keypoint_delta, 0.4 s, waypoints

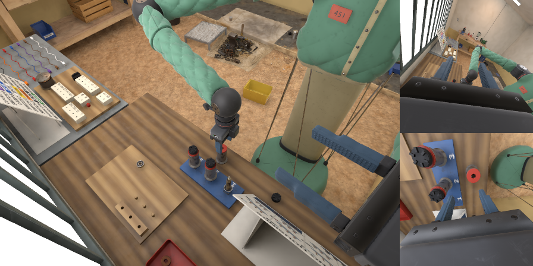R 52 720 504, 0 100 -1, 58 1 82, 57. L 112 251 153, -65 10 75, 71 -26 65, 60. Base. Camera 888, -4 79 61, 100 5 0

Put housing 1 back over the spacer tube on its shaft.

R497546536527500489471499514 L500500501 B500500500
